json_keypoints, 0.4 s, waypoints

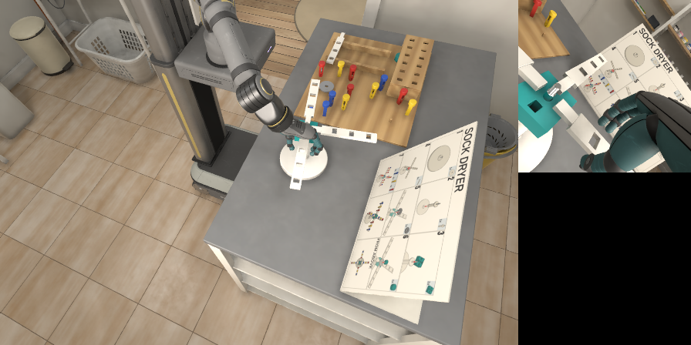R 467 -340 1028, 3 -3 -100, 98 19 2, 41, tips 12 13 105, 18 66 105, 3 66 105. Base. Camera 595 -787 1717, -26 43 -87, 91 40 -7
{"arm": {"points": [463.3, -336.2, 1148.0, 437.3, -346.0, 1027.4, 496.9, -334.5, 1028.9], "thumb": [12.4, 12.5, 104.5], "index": [17.8, 65.6, 105.2], "middle": [3.0, 66.1, 104.7]}, "base": [0.0, 0.0, 0.000]}

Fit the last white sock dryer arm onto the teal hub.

{"arm": {"points": [468.8, -287.7, 1223.6, 441.9, -295.1, 1103.0, 502.5, -287.9, 1104.5], "thumb": [12.5, 12.2, 104.5], "middle": [3.0, 66.1, 105.7]}, "base": [0.0, -0.1, 0.000]}
